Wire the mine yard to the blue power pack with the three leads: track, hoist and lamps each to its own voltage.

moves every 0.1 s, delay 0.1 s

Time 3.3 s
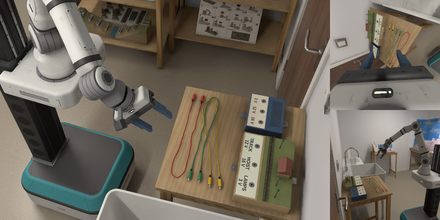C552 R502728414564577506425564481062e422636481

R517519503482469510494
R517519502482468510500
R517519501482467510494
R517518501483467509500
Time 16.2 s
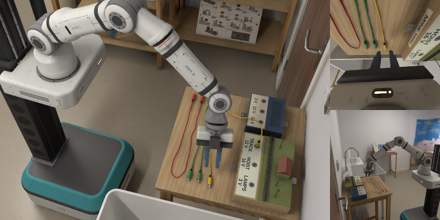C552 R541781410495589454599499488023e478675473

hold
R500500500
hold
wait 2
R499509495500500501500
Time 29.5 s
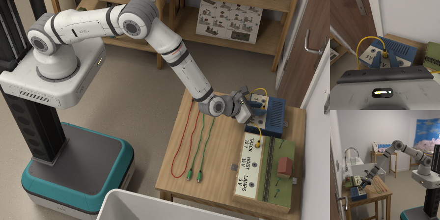C552 R592780468584546528531500405023e485683477

R466480480487491512500
R463484474483489515500
R464490468481488516500
R466495466481487517500
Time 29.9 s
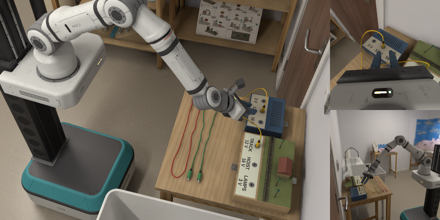C552 R579772461573563528543490410023e476671476

R467497465481487518500
R467497465480487518500
R467497466480487517500
R468498468480487517500
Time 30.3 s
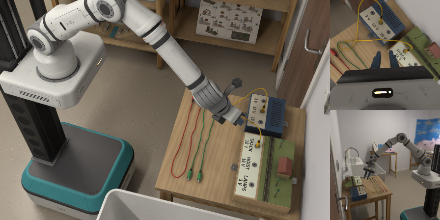C552 R564770446549585519563480425023e470666474

R469499469480487518500
R469501471480487518500
R469501472480487518500
R470501472480488517500
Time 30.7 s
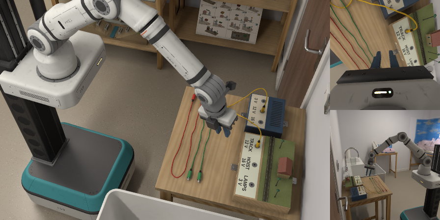C552 R550769433524597499582479446023e469663474

R471501473480488517500
R473506474480487518500
R476514476480487518500
R484522481484489515500
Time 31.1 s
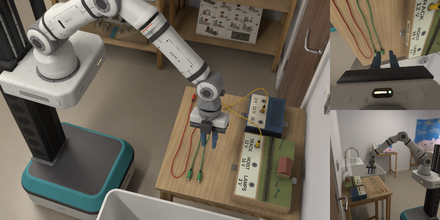C552 R538770421502596473594489468023e469663476

R492525487489493510500
R497522492493496505500
R498515495497498502500
R499507497
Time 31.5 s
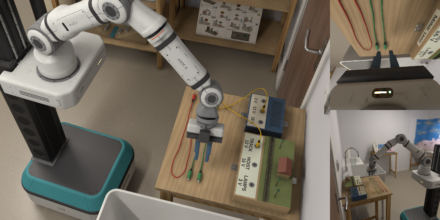C552 R534779415492590457598499480023e474669475

R499503498
R500501499
hold
hold
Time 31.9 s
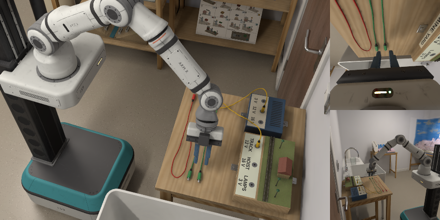C552 R533782414491589456598500481023e475670474

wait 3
R499509495
R499519490499500500500
R498524487
R498523488
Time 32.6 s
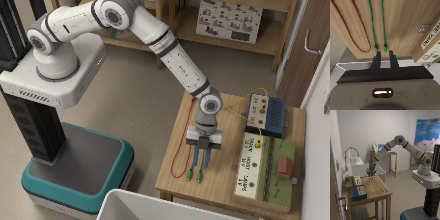C552 R533786412491589456598500481023e476673472

R498517491
R499510495
R500505498
R500502499
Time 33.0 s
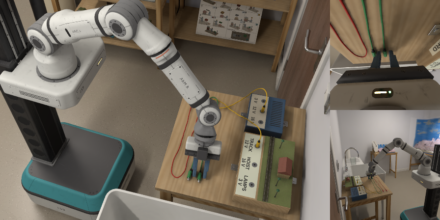C552 R532793408491589455598500480023e478678469

hold
R499500499500500501477
hold
R500500500
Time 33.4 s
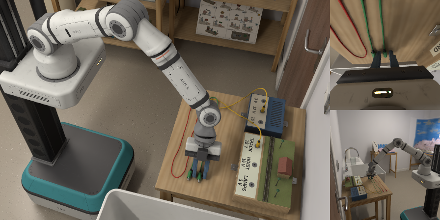C552 R532794407491589455598500480022e478679469

hold
hold
hold
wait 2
R501488500503502497500
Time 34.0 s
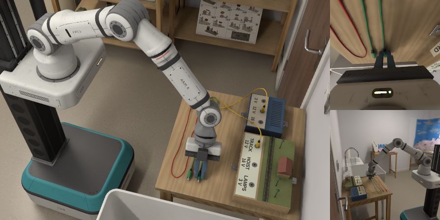C552 R532794407491589455598501480010e479679469

R503474501507505493500
R508461501511508488500
R515458502515511485500
R520462503517513484500
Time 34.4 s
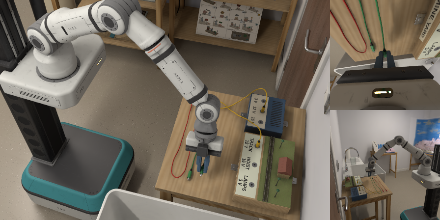C552 R535782408499594467595491471010e474673469

R522470503518513483500
R524479504518513482500
R525485503518513482500
R526488503518513483500
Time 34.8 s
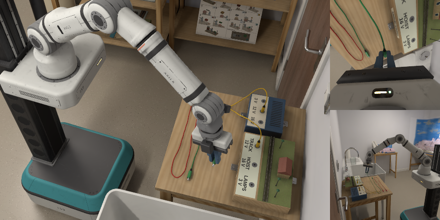C552 R545770409519598490583478449010e468669465

R525488503518513483500
R524488503518513482500
R523488503518514482500
R523489503518514482500
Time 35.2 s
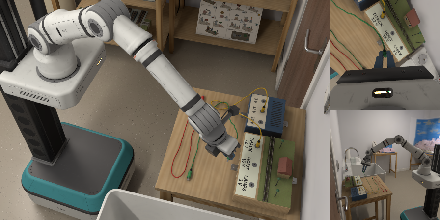C552 R554765410541591507568476430010e467672460

R523490502518513483500
R524493502518513483500
R524497503518513482500
R525504503517513482500
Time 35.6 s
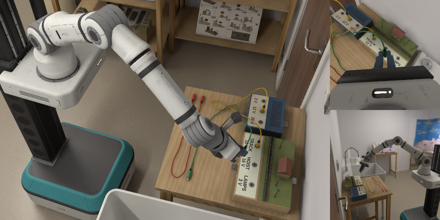C552 R565761412565574519546482413010e466675456

R525508503517513483500
R521511503514511486500
R516510502510508489500
R509508501506505493500
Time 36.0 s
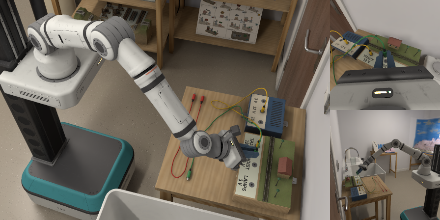C552 R576765413585549520525497403010e469682453

R503507500503502497500
R500504500
R500502500
R500501501
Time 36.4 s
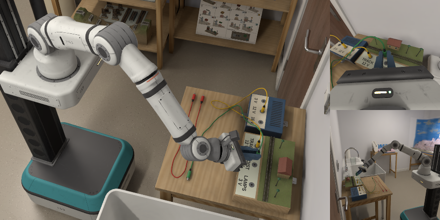C552 R577768413587545519522500402010e471686452

hold
hold
hold
hold
R500509500500500501500
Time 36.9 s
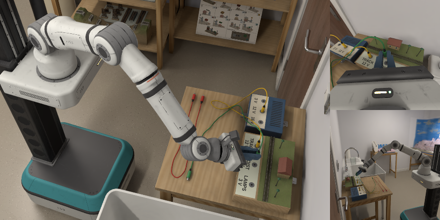C552 R577768413587545519522500402010e471686452

R501519500500500502500
R501523500
R500520500
R499515500
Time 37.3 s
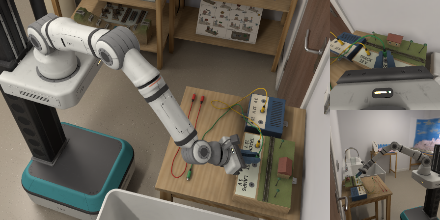C552 R578773413586546519522500402010e473690451

R499511500
R500511500
R500513500
R500517500
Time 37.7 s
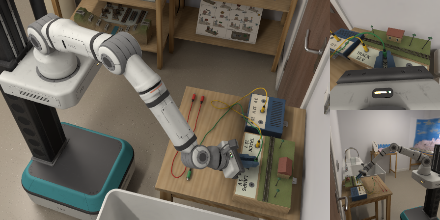C552 R578779413587546519522500402010e474694450

R500520500
R500517500
hold
R500510500500501504500
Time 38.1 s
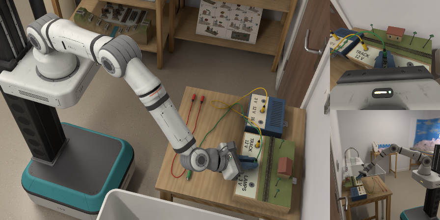C552 R578781413588544520522499402010e474696449

R500504500
R499500500
R499497500
hold
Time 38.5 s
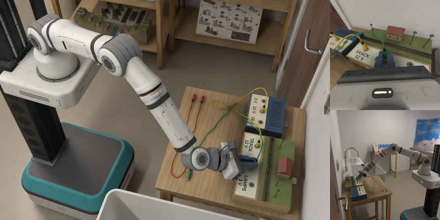C552 R578781413587546519521500402010e474695450

hold
hold
R499497500500500500513
hold
hold
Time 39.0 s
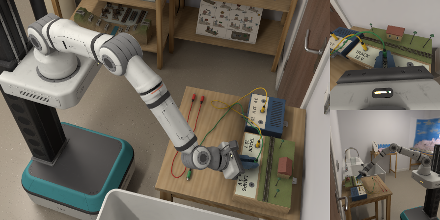C552 R578781413586547519521500402010e474694450

hold
hold
hold
R494495499499499501500
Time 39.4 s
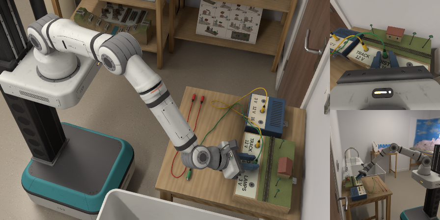C552 R578780413586547519521500402023e474694450

R485487497496497504500
R475481495492494508500
R467479496488491513500
R465483499485488517500
